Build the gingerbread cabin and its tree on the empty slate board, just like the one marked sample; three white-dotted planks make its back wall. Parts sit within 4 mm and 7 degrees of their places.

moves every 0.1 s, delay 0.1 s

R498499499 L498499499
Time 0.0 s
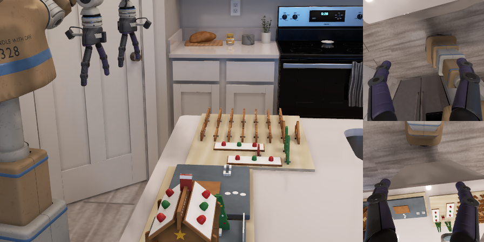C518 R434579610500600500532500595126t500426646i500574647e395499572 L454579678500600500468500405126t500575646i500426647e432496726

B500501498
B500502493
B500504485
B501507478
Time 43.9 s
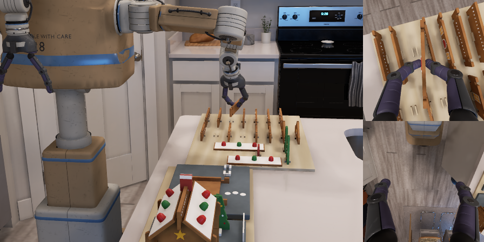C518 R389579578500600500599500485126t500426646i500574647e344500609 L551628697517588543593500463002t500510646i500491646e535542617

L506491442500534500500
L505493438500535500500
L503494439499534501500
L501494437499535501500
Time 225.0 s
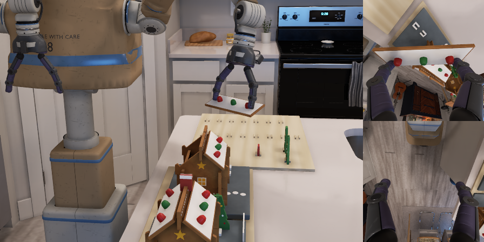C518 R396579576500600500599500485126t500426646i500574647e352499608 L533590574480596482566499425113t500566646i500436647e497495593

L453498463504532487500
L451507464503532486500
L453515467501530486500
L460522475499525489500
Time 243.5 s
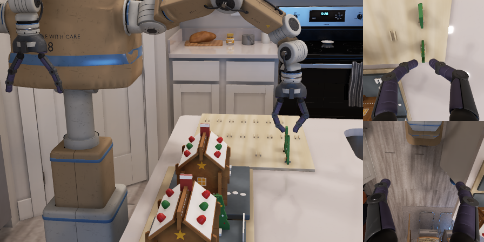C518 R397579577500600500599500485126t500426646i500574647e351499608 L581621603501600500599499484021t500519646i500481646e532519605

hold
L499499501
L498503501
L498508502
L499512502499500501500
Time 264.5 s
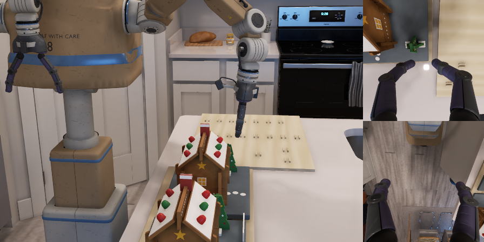C518 R397579576500600500599500485126t500426646i500574647e352499608 L540613583486599503515499599032t500524646i500476646e508505591

L519463551
L512468546500499501500
L508475537
L504484525500500500500
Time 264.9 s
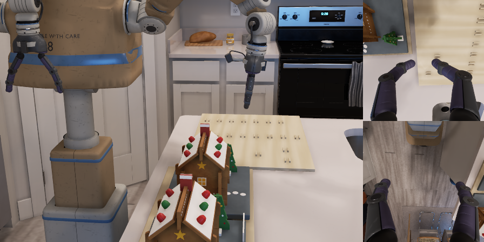C518 R396579577500600500599500485126t500426646i500574647e351499608 L548598605485599503515500599032t500524646i500476646e511496599

L501491516500500500500
hold
hold
L499499501500500500500
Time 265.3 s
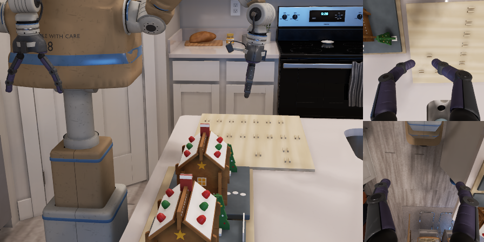C518 R397579577500600500599500485126t500426646i500574647e352499608 L549594612485599502514500599032t500524646i500476646e512493602

L499498502
L499498502
hold
hold
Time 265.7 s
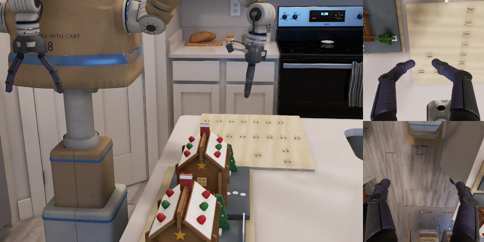C518 R397579577500600500599500485126t500426646i500574647e351499608 L549594612485599502514500599032t500524646i500476646e512493602

hold
hold
hold
hold
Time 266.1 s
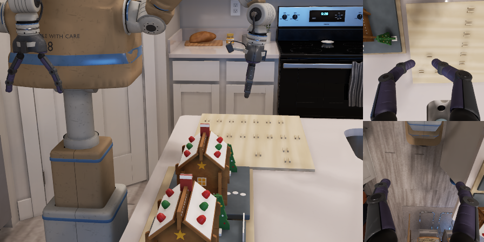C518 R397579577500600500599500485126t500426646i500574647e351499608 L549594612485599502514500599032t500524646i500476646e512493602

hold
hold
hold
hold
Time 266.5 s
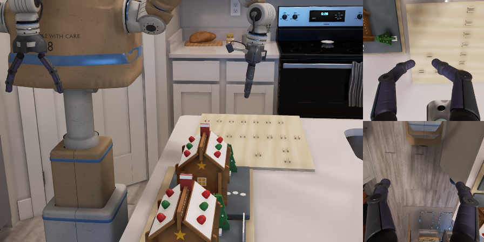C518 R397579577500600500599500485126t500426646i500574647e351499608 L549594612485599502514500599032t500524646i500476646e512493602

done
